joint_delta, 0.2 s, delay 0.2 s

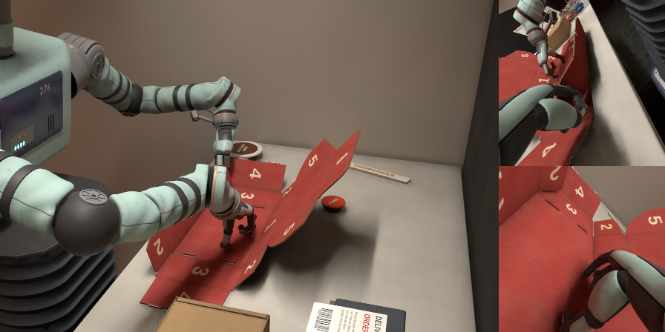R joints 80 23 -81 85 77 -48 29, 477 111 805, 1 1 -100, 37 93 1, 37, tips 12 5 94, 13 73 96, 5 37 62. L joints -3 53 15 114 118 -96 -26, 355 358 826, 2 -4 -100, -40 91 -5, 0, tips 28 -66 79, 25 -92 102, 5 -34 54. Torso joints 212. Base. Camera 783 -838 1467, -26 86 -44, 96 29 0

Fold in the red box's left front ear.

R485493498487483519492485t508508502i500501501m500500499 L618525402469532471504500t500499500i500499500m500500500
